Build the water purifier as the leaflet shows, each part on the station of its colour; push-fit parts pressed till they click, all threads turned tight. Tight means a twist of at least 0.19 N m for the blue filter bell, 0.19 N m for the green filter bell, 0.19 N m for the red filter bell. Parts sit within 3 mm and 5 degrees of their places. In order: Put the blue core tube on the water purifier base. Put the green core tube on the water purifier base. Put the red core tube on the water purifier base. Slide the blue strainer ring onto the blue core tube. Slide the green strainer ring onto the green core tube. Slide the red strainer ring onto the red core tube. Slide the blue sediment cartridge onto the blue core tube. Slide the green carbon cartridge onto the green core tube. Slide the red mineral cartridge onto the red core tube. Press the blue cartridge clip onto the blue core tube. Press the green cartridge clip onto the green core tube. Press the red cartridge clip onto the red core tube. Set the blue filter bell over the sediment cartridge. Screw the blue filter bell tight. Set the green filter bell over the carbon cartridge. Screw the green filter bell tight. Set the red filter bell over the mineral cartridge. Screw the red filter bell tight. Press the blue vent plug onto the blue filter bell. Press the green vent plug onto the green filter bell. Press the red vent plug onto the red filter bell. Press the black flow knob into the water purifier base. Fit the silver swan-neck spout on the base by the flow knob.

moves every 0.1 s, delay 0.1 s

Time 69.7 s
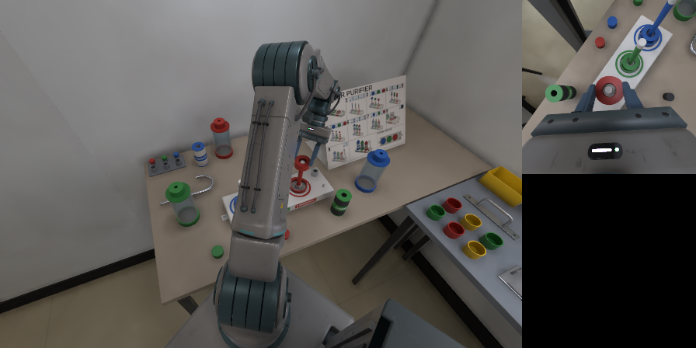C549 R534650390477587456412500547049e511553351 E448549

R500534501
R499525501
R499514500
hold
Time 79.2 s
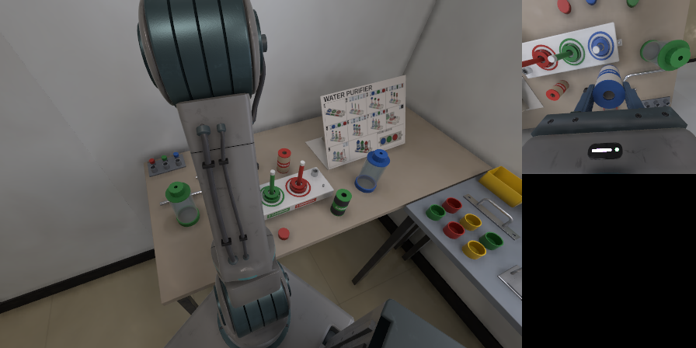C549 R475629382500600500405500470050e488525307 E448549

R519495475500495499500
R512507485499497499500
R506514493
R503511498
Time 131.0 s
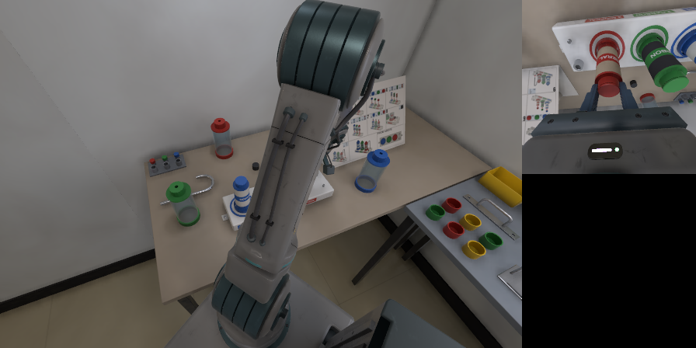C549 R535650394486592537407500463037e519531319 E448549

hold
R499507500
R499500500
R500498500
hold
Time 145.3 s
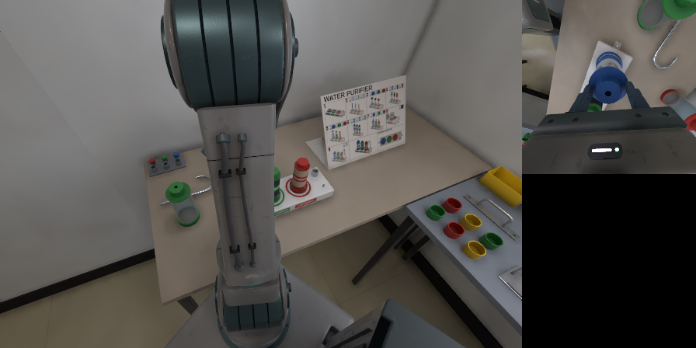C549 R483640371500600500416500554062e493524305 E448549

R500500500500445500500
R500500500500445500500
R500500500500445501500
R500500500499445501500
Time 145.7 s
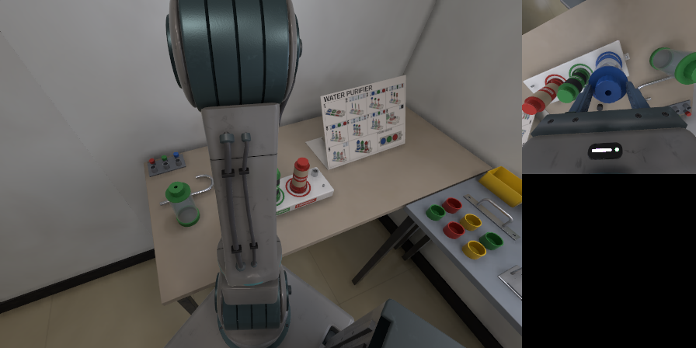C549 R483640371500600500402500480062e494524305 E448549

R500500500500445501500
R500500500500445500500
R500499500500445500500e506500500
R500500500500445500500
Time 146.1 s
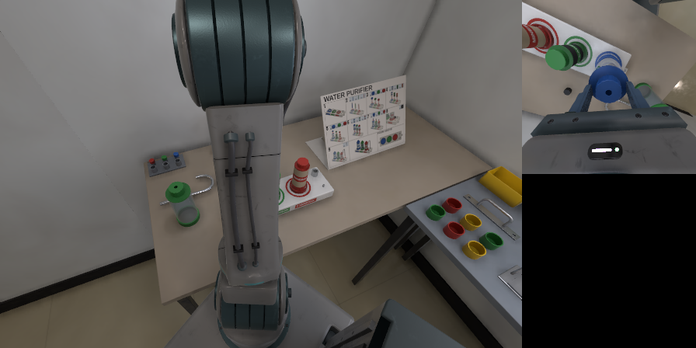C549 R483640371500600500444500417062e495524305 E448549

R501500500500446501500
R500500499500445501500
R499500500500445501500
R500500500500445500500
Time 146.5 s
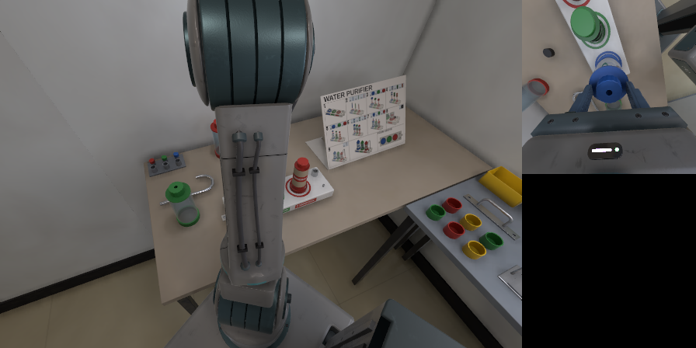C549 R483640371500600500518500402062e497524305 E448549

R500500500500445500500
R500500500499449500500
R500500500499467500500
R500500501500486501500
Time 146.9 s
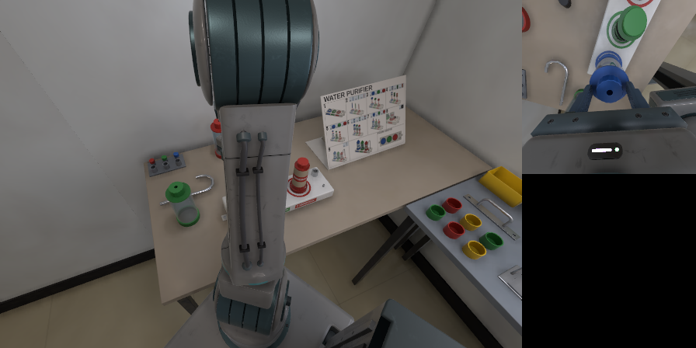C549 R483640371500600499585499447062e498524306 E448549

R500500500
R500500499500500500479
hold
hold
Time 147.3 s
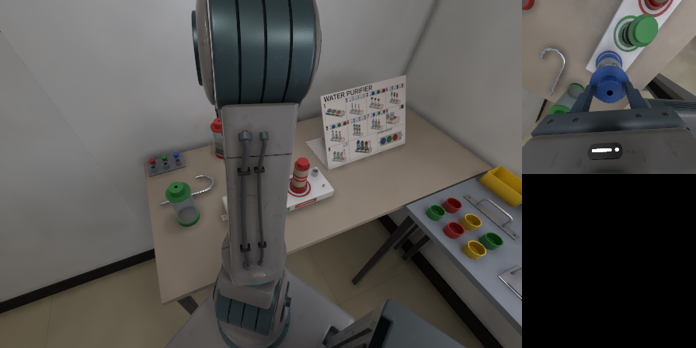C549 R483640370500600499588500452045e498524305 E448549

R499500501
R499500501500504500496
R499500501500522500500
R499500501500542499500
R499500501501553499500
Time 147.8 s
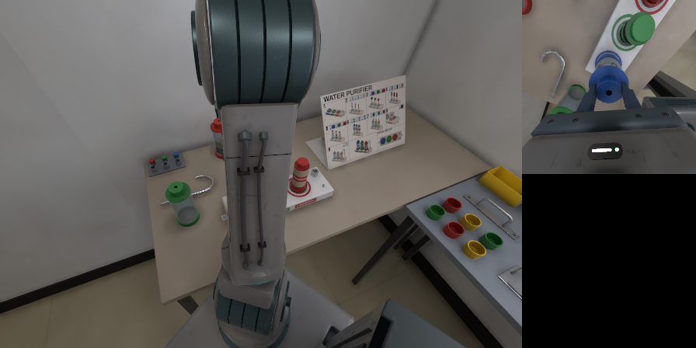C549 R483640370500600499582500442044e498524306 E448549

R499500501500556499500
R499500501500556499500
R500500500500555499500
R500500500500555499500
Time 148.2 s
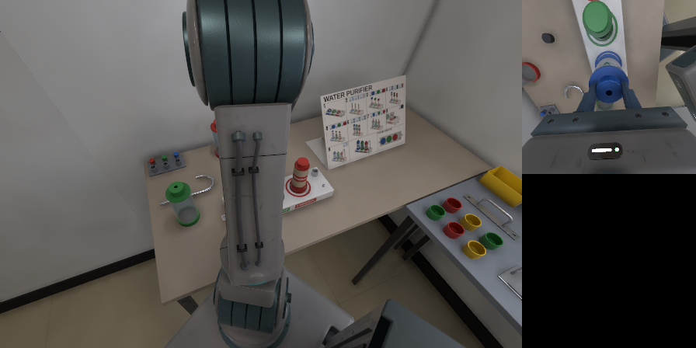C549 R483640371499600500520500402044e497524305 E448549

R499500500500555499500
R499500500500555499500
R499500500500555499500
R499500500500555499500
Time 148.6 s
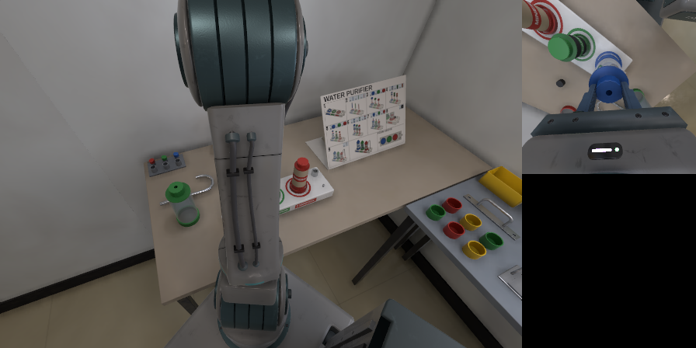C549 R483640371500600500438500422044e495524305 E448549

R499500500500555499500
R499500500500555499500e500500500
R499500499500555499500
R499500499500555499500
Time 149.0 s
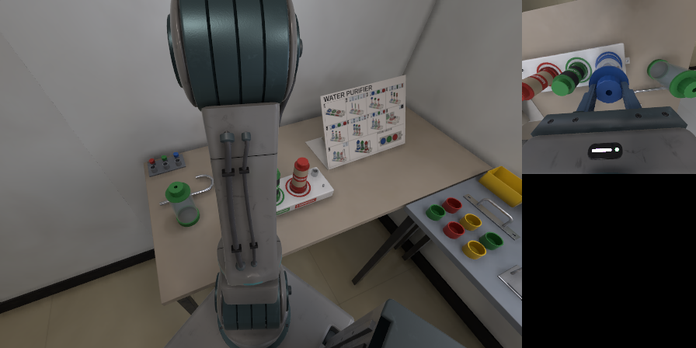C549 R483640371499600500402499478044e494524305 E448549

R499500499500555499500
R499500499500555499500
R499500499499555498500
R498500499499555498500
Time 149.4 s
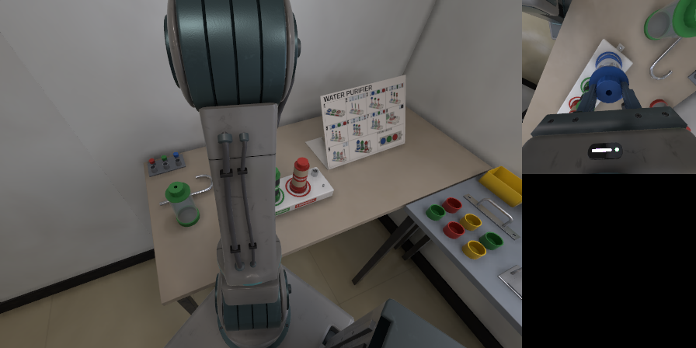C549 R483640371499600500415499553044e493524305 E448549

R498499500499555499500
R498499500499555499500
R498499500499555499500
R498499500499555499500
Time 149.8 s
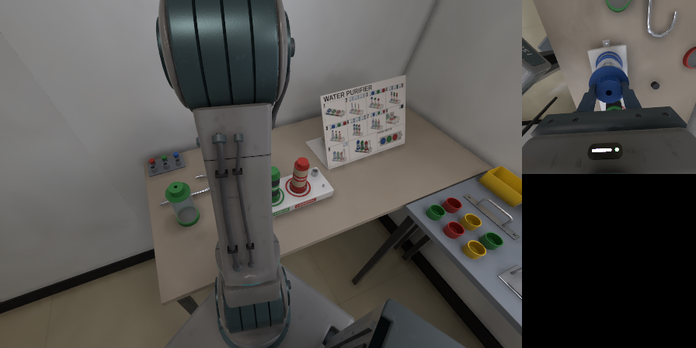C549 R484640371499600500476500597044e492524305 E448549

R498499500499555499500
R498499500499555499500
R498499500499551499500
R498499500500533500500
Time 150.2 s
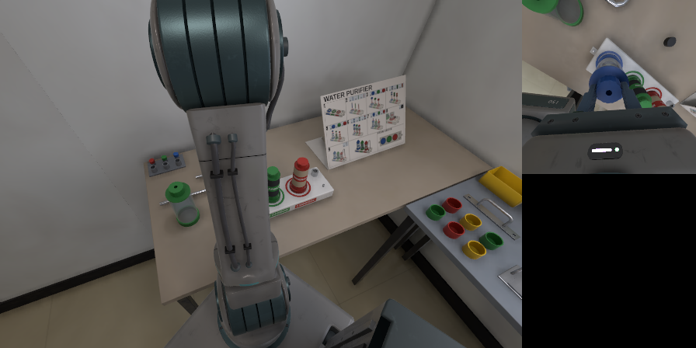C549 R484640370500600500551500586044e491524305 E448549

R498499501500514500500
hold
hold
R498499501500499500518
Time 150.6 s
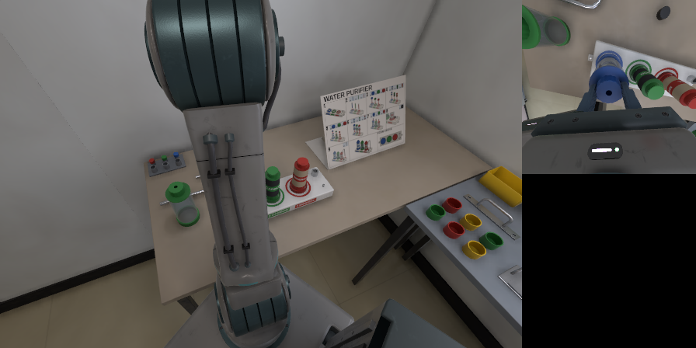C549 R484640370500600500574500567044e490524305 E448549

hold
hold
hold
hold
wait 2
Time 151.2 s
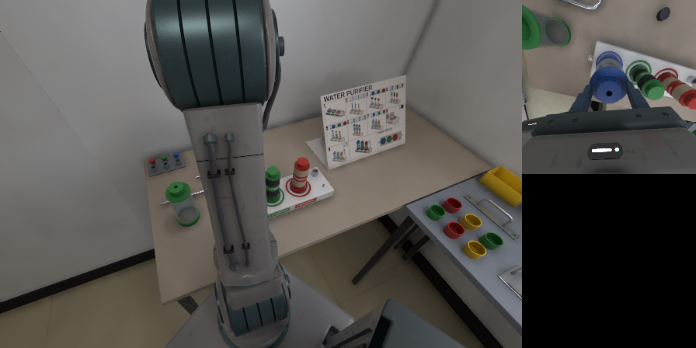C549 R483640371500600500574500567062e490524305 E448549

hold
R500500500500496500500
R500500500500479500500
R500500500500459501500
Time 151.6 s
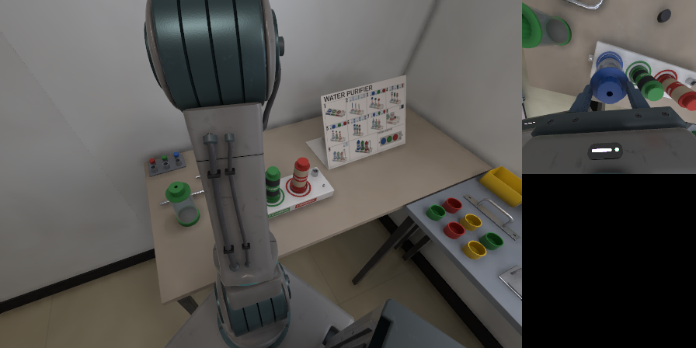C549 R483640371500600500571500570062e490524305 E448549

R500500499500448501500
R501500500500445501500e506500501
R500500500500445500500
R501500500500445500500
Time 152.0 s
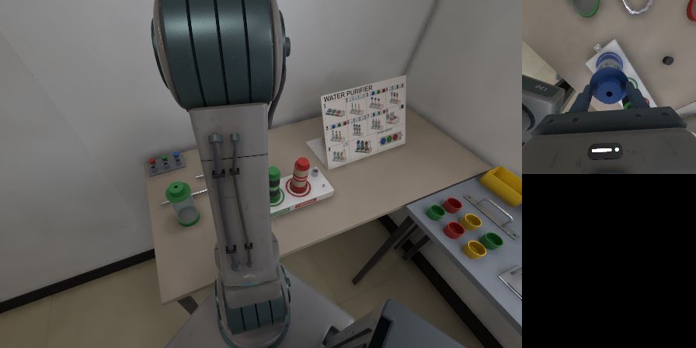C549 R483640371500600500507500600062e492524305 E448549

R500500500499445500500
R500500500499445501500
R500500500500445501500
R500500500500445501500
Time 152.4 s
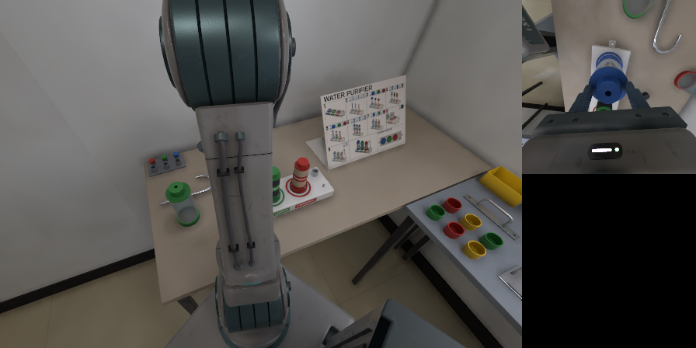C549 R483640371500600499435500576062e493524305 E448549

R500499500500445500500
R500500500500445500500
R500500500500445501500
R500500500499445501500
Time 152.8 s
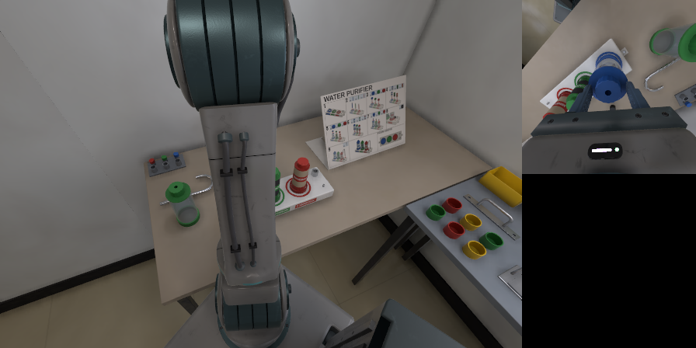C549 R483640370500600500400500509062e494524305 E448549

R500500500499445500500
R500500500500445500500
R500500500500445501500e506500500
R500500500500445501500
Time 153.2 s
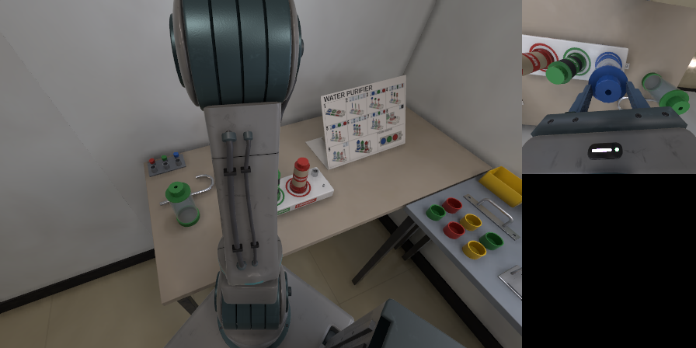C549 R483640371500600500423500437062e495524305 E448549

R500500500500445501500
R499500500500445500500
R500500500500446500500
R500500500500445501500
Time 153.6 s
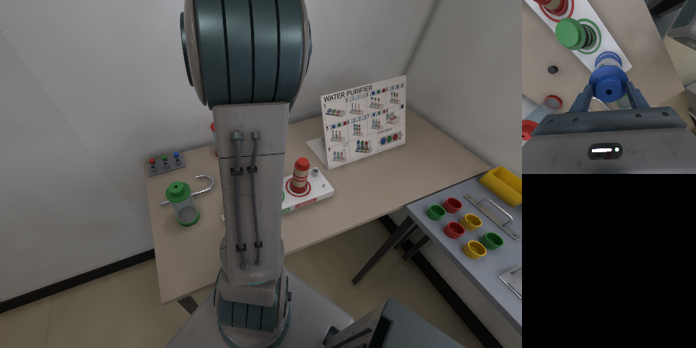C549 R483640371500600500489500401062e496524306 E448549

R501500500500445501500
R500500500500445500500
R500500500500445500500
R500500500499449501500
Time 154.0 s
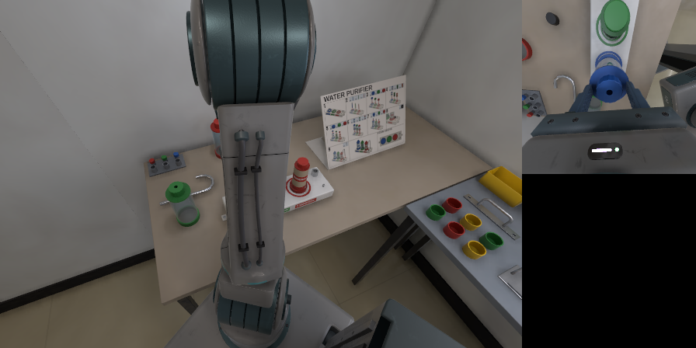C549 R483640371500600500562500421062e497524306 E448549

R500500500499467501500
R500500500500486500500
hold
R500500500500500500478
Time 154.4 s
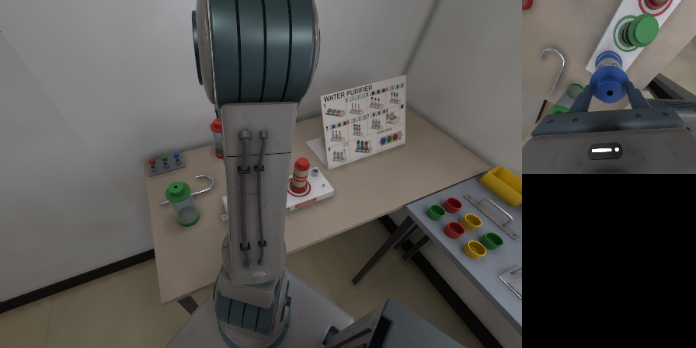C549 R483640371500600499588500452062e498524306 E448549

hold
hold
hold
R499500501501504500500
R499500501501522500494
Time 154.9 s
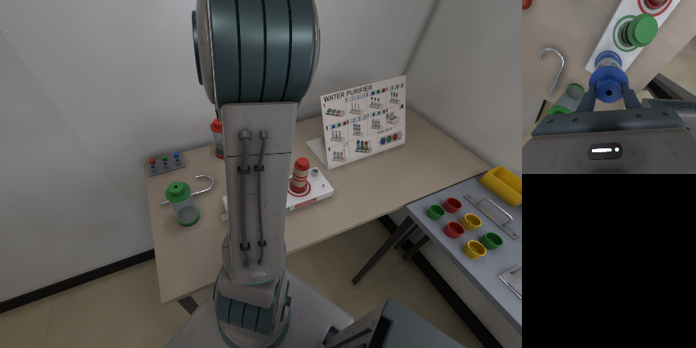C549 R483640370500600499587499451046e498524306 E448549

R499500501501541500500
R499500501501553499500
R499500501501555499500
R499500500500555499500e500500500
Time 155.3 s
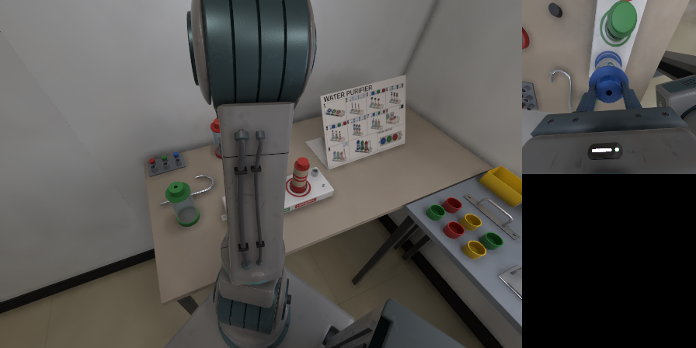C549 R483640371500600499555500417045e497524306 E448549

R499500500500555499500
R499500500500556499500
R499500500500556499500
R499500500500555499500
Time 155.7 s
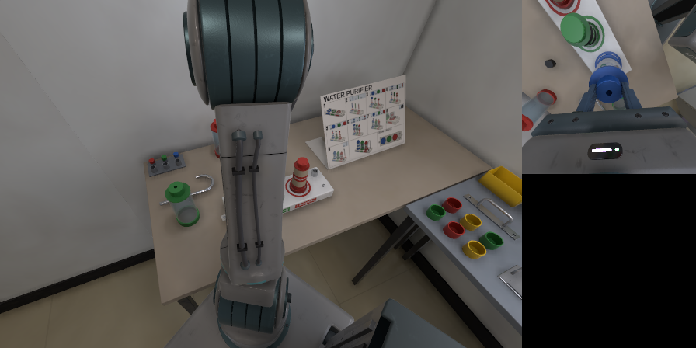C549 R483640371500600499481499402045e497524306 E448549

R499500500500555499500
R499500500500555499500
R499500500501555499500
R499500500501555499500
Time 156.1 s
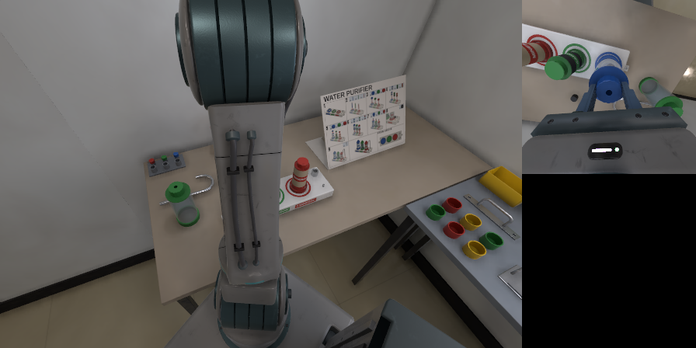C549 R483641371500600499418499443045e495524306 E448549

R499500500500555499500
R499500500500555498500
R499500500500555498500
R499499500500555498500
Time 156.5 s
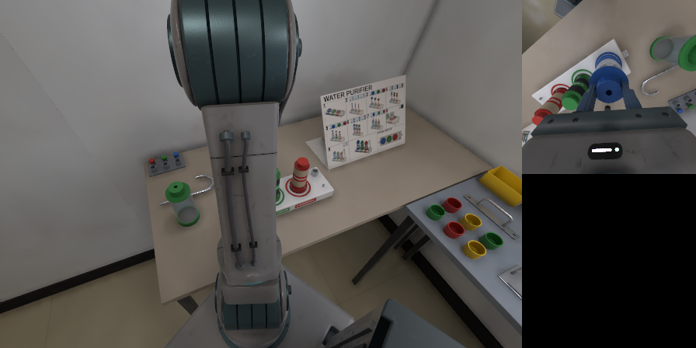C549 R483641371499600500401499517045e494524305 E448549

R499499500500555498500
R499499500499555498500
R498499500499555499500
R498499500499555499500
